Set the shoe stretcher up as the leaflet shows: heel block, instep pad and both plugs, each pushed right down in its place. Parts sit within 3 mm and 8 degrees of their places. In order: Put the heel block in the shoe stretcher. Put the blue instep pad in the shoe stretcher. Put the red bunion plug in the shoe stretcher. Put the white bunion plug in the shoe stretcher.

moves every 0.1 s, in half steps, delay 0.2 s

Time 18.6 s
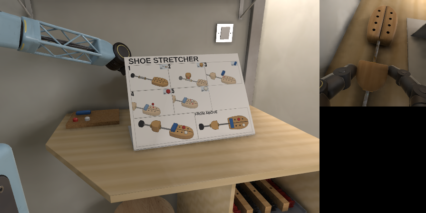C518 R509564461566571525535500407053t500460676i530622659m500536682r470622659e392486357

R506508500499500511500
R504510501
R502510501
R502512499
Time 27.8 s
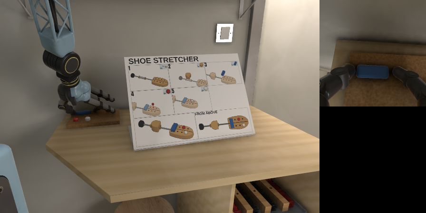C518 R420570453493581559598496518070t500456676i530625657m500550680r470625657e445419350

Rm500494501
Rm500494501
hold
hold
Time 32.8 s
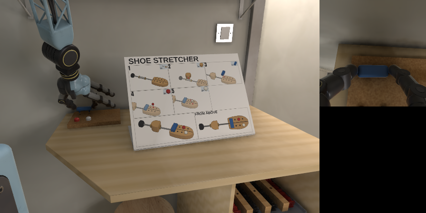C518 R421564453493581559598496518058t500460675i530625657m500541686r470625657e444414347

R518484478494514500500
R523492472492518500500
R529498470490520501500
R532502467489522499500
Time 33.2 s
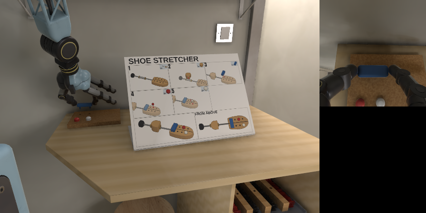C518 R423559450496582557599496513058t500460675i530625657m500541686r470625657e439410343

R532504469491522498500
R530504476493522498500
R533504484493522496500
R530504489494520493500
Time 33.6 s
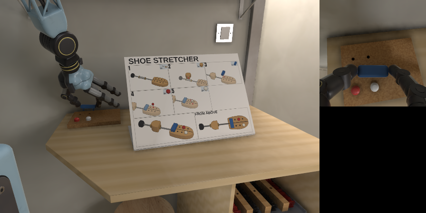C518 R430559444504586552600497497058t500460675i530625657m500541686r470625657e423408339

R527504492496518493500
R532502495496520493500
R537502499496522493500
R537500504498524492500
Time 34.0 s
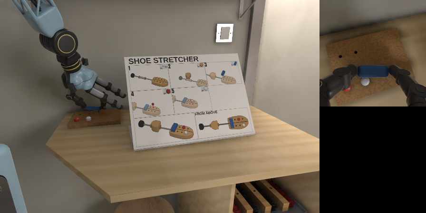C518 R435560442512587548599495485058t500460675i530625657m500541686r470625657e410411336

R542500506497524490500
R552500512497526490500
R558496518498530488500
R569492527500534487500
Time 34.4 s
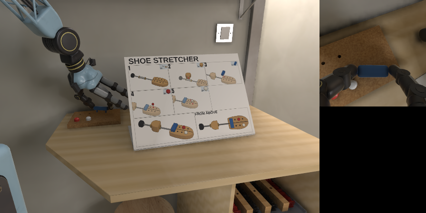C518 R444560442522587543595490470058t500460675i530625657m500541686r470625657e392421335

R579490534502536487500
R590486542504540486500
R597486544505540488500
R603484544507540489500
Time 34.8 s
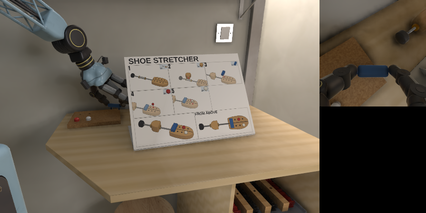C518 R459558448539585535583483447058t500460675i530625657m500541686r470625657e378446339

R611484544508538491500
R615488541508538493500
R614488539510536497500
R617492534508534500500
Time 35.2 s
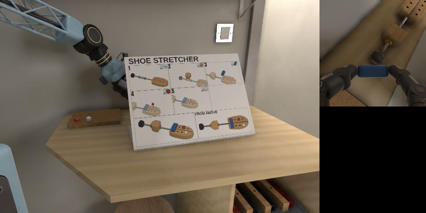C518 R478555456552581526566481428058t500460675i530625657m500541686r470625657e381461346

R619494529509532502500
R616500524509530502500
R608502519509526502500
R599504516509522502500
